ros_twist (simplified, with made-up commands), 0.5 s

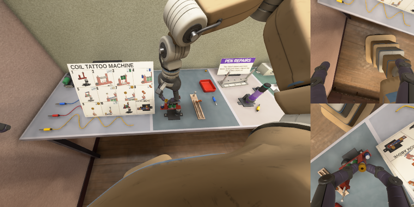R 343 -190 980, 0 0 -100, 83 55 0, 11, tips 0 -14 145, 0 14 146. L 283 299 1166, 0 0 -100, 0 -100 0, 126, tips 0 75 146, 0 -74 147. Base. Camera 89 -28 1357, 55 -23 -81, -38 -92 0

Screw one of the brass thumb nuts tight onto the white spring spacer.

right_twist: {linear: {x: 0.000, y: 0.000, z: 0.001}, angular: {x: 0.00, y: 0.00, z: 0.36}}
right_gripper: {position: 0.019}
right_thumb: {thumb_x: 0.000, thumb_y: -0.027, thumb_z: 0.009}
right_index: {index_x: 0.000, index_y: 0.039, index_z: 0.015}
left_twist: {linear: {x: 0.000, y: 0.000, z: 0.000}, angular: {x: 0.00, y: 0.00, z: 0.00}}
left_gripper: {position: 0.126}
left_thumb: {thumb_x: 0.000, thumb_y: 0.000, thumb_z: 0.000}
left_index: {index_x: 0.000, index_y: 0.000, index_z: 0.000}
cmd_vel: {linear: {x: 0.000, y: 0.000}, angular: {z: 0.000}}
